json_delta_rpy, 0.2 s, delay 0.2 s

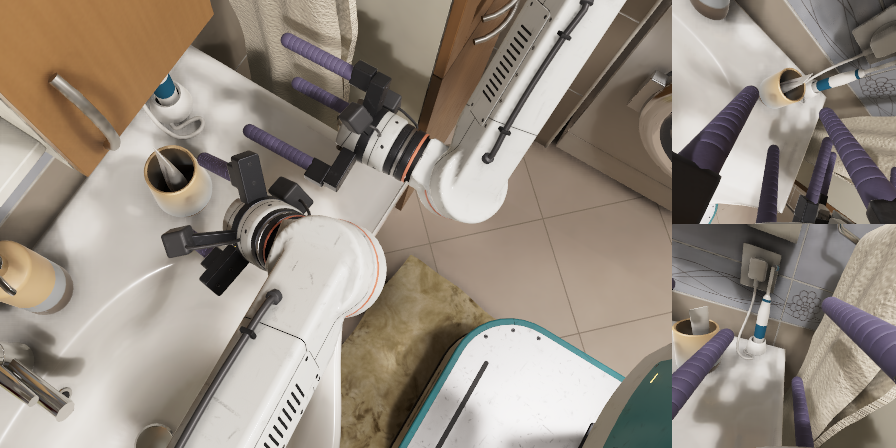R 645 -154 146, 100 3 -2, 3 -45 89, 116. L 627 7 151, 70 -11 -71, 55 -55 63, 82. Camera 386 134 912, 14 -22 -96, -84 -54 0

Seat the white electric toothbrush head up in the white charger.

{"right": {"position": {"x": 0.1, "y": 0.0, "z": 0.0}}, "left": {"position": {"x": -24.0, "y": 3.4, "z": 2.6}, "grip": 1.00}}
